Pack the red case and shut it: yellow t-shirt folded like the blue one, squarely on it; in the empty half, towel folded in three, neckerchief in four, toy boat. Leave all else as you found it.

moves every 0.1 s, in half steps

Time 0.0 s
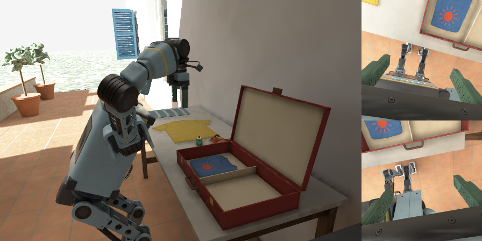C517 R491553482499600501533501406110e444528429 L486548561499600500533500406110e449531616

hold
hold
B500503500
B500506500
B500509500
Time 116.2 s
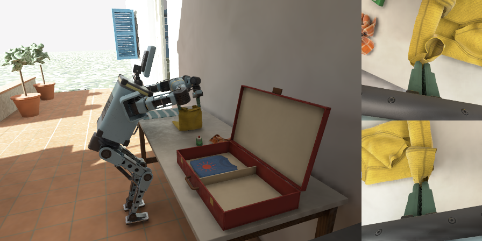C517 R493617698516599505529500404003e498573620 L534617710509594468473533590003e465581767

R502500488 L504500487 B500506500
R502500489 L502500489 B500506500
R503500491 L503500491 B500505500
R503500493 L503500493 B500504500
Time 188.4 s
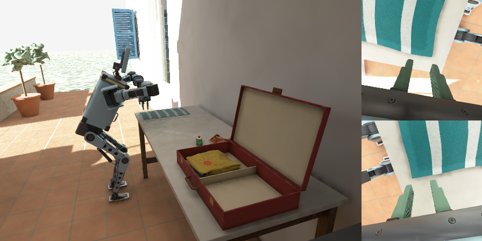C517 R412641789500600500596500528032e441579718 L395641847500600500404500472032e365574916

R491560497 L496560499
R493556497 L496556499500502500500
R493550497 L496548499
R496530499 L498528498
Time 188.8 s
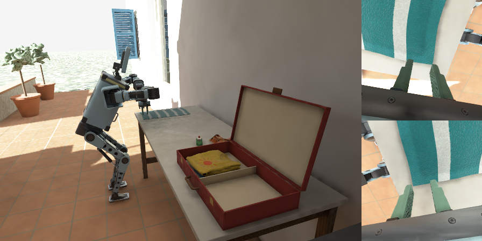C517 R410652788500600500596500528032e442587719 L394652846500600500404500473032e367581917

R498510500 L498510500
hold
L500500500
R500502500 L502502500
R502512500 L502512500
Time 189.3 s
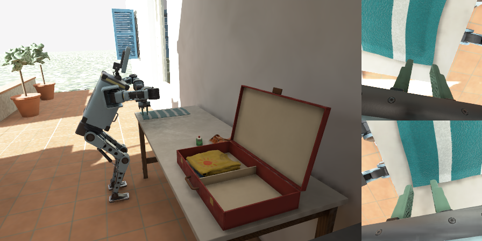C517 R410653788500600500596500528032e442588719 L394653846500600500404500473032e368582917

R504522497 L500522500
R506526497 L500528502
R506528497 L500528502
R506528497 L500528500e504512499
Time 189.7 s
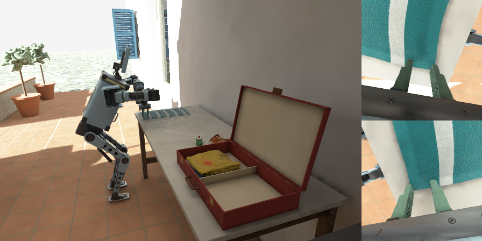C517 R411658788500600500596500528032e442591718 L395658847500600500404500473032e368586917

R506524497 L500526500e504510499
R504516497 Le502504500
L500506500
L500500500
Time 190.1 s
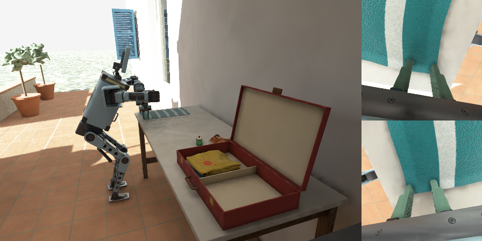C517 R412662787500600500596500528032e442593718 L395662847500600500404500473032e369587916

hold
hold
R500502500 L500502500
R500504500 L500504500
R500506500 L500506500
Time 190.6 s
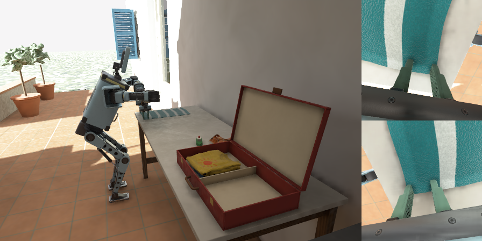C517 R412662787500600500596500528032e442593718 L395662847500600500404500473032e369587916

R500506500 L500506500
R500506500 L500506500
R500506500 L500506500
hold
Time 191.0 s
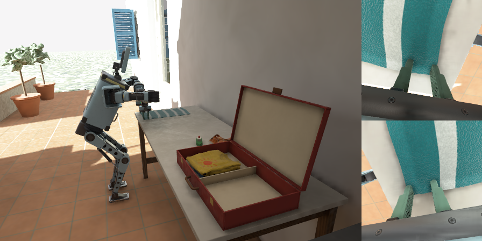C517 R412663787500600500596500528032e442594718 L395663847500600500404501473032e369588916

hold
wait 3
R502506500500500500495 L500506500500500500495
L502504502
R504504501500500500495 L504504501500500502492
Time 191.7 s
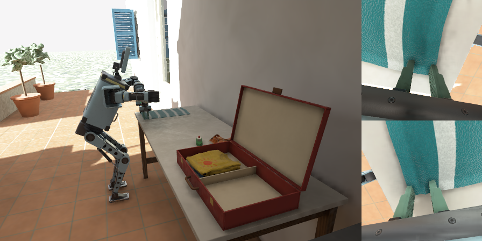C517 R412663787500600500596500528023e442594718 L395663847501600500404501473022e369588916

R506506501 L507506503
R506506501500500500495 L504504501500500500496
L507504503
R504506499500500500494 L507506503500500500493
